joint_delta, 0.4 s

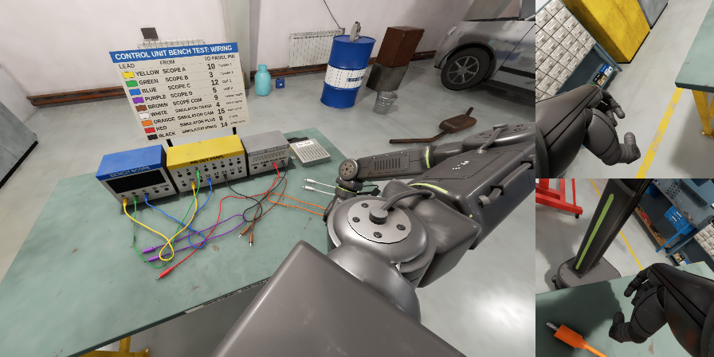R joints 75 117 -119 109 120 -67 -123, 131 -452 35, -7 -1 -100, -11 99 0, 15, tips 14 20 92, 14 60 95, 5 36 65, -8 34 55, -18 33 50. L joints 82 109 -90 125 59 -57 58, 380 489 188, 3 -5 -100, -86 -50 0, 14, tips 14 -21 91, 14 -58 92, 5 -37 62, -8 -34 56, -18 -33 50. Torso joints 732. Base. Head -50 46. Camera 102 -62 604, 45 -53 -72, -77 -64 0

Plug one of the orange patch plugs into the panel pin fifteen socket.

R500500500500500500500565t499470511i506528510m500550541r500500499l500500499 Lt499500500i500500500m500500500r500500500l501500499 B500500500
